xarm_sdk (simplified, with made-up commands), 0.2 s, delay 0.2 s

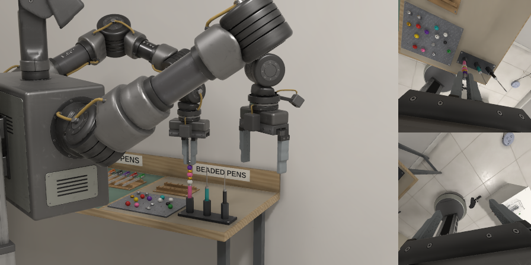R 427 -347 278, 0 0 -100, 0 -100 0, 110. L 543 101 169, 0 0 -100, 58 -82 0, 11. Camera -478 -1349 640, 58 79 -21, 81 -59 -1
right.set_servo_cartesian([427.4, -346.5, 277.9, 180.0, 0.1, 0.0])
right.set_gripper_position(850)
left.set_servo_cartesian([543.0, 100.9, 169.3, 180.0, 0.2, 35.2])
left.set_gripper_position(86)

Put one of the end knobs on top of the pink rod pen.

right.set_servo_cartesian([427.7, -346.4, 277.8, 180.0, 0.1, -0.1])
left.set_servo_cartesian([542.0, 103.2, 168.1, 179.7, -0.2, -21.1])
left.set_gripper_position(66)
